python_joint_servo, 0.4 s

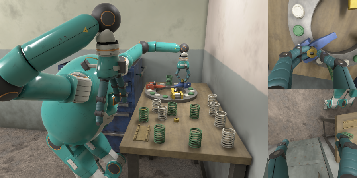R joints 109 120 -44 113 124 -115 -58, 328 -418 1069, 0 0 -100, 0 100 0, 126, tips 0 -75 146, 12 74 147, -12 74 147. L joints 104 109 -80 81 -74 86 -167, 459 589 888, 2 1 -100, -96 -28 -2, 17, tips 0 18 144, 12 -16 146, -12 -18 146. Torso joints 351. Base. Camera 544 -878 1287, -29 90 -31, 95 30 -2
right.servo_j([1.902, 2.094, -0.766, 1.973, 2.164, -2.013, -1.006])
right.gripper.move(0.126)
right.move_thumb(0.000, -0.075, 0.146)
right.move_index(0.012, 0.074, 0.147)
right.move_middle(-0.012, 0.074, 0.147)
left.servo_j([1.819, 1.906, -1.394, 1.421, -1.300, 1.496, -2.916])
left.gripper.move(0.017)
left.move_thumb(0.000, 0.018, 0.144)
left.move_index(0.012, -0.016, 0.146)
left.move_middle(-0.012, -0.018, 0.146)
torso.move(0.351)
base.move(0.000, 0.000, 0.000)

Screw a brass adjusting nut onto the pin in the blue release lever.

left.servo_j([1.818, 1.908, -1.394, 1.424, -1.300, 1.496, -2.923])
left.gripper.move(0.022)
left.move_thumb(0.000, 0.021, 0.144)
left.move_index(0.012, -0.019, 0.146)
left.move_middle(-0.012, -0.021, 0.146)
